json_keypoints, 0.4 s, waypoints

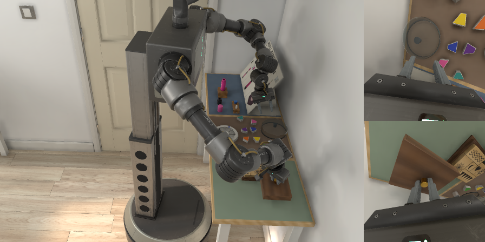R 540 -220 96, 21 29 -93, -81 58 -1, 19. L 481 247 113, 33 -1 -94, -93 -18 -33, 47. Base. Camera 315 -1300 1285, -14 75 -65, 98 21 3
{"right": {"points": [514.4, -254.5, 208.0, 555.8, -231.4, 96.1, 524.5, -208.9, 95.8]}, "left": {"points": [440.6, 247.5, 225.8, 449.9, 240.6, 101.8, 511.6, 252.6, 123.6]}, "base": [0.0, 0.0, 0.000]}

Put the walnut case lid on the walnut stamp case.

{"right": {"points": [437.0, -152.8, 210.4, 470.1, -123.4, 98.4, 453.6, -112.0, 98.4]}, "left": {"points": [440.6, 247.6, 225.8, 449.9, 240.7, 101.8, 511.6, 252.7, 123.6]}}
